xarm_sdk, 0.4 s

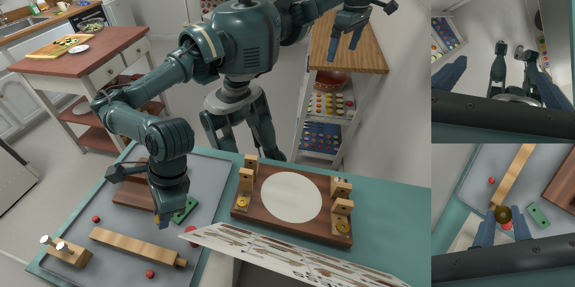R 393 -563 186, -6 -34 -94, -98 17 0, 26. L 313 163 287, 0 0 -100, 0 -100 0, 110. Base. Camera 663 -563 613, -61 36 -70, 59 80 -10
right.set_servo_cartesian([392.8, -563.3, 186.0, 179.7, -20.0, -99.8])
right.set_gripper_position(200)
left.set_servo_cartesian([312.8, 162.8, 286.5, 180.0, 0.0, 0.1])
left.set_gripper_position(850)
base.move(0.0, 0.0, 0.0)

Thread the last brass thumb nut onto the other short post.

right.set_servo_cartesian([417.2, -487.8, 186.7, 179.7, -19.6, -114.5])
right.set_gripper_position(3)
left.set_servo_cartesian([312.7, 163.0, 286.5, 179.9, 0.0, 0.1])
base.move(-0.2, -0.1, 0.0)
